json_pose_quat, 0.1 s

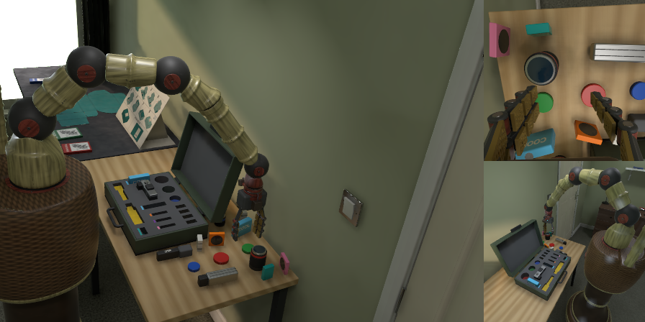R 650 -271 134, -1 1 -100, -99 12 1, 76. Base. Camera -272 -1371 1209, 54 69 -48, 82 -57 10
{"arm": {"position": [0.650, -0.271, 0.134], "rotation": [0.001, -0.662, 0.749, 0.005], "gripper": 0.076}, "base": [0.000, 0.000, 0.000]}

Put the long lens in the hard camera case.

{"arm": {"position": [0.679, -0.307, 0.126], "rotation": [0.001, -0.663, 0.749, 0.000]}}
